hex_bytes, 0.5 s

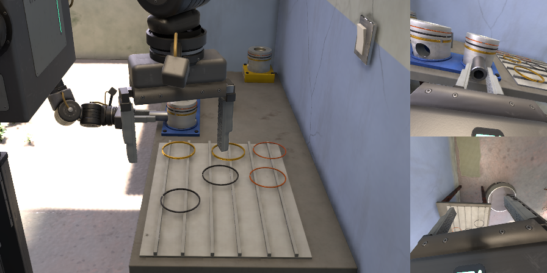R -30 289 511, 0 100 0, -96 0 -27, 110. L -167 667 1380, 100 0 1, 1 0 -100, 33. Base. Camera 700, 1 47 88, 100 -2 0

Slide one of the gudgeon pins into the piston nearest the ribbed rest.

8008008008008008000007FC7FF8FD800800800D5F800800800
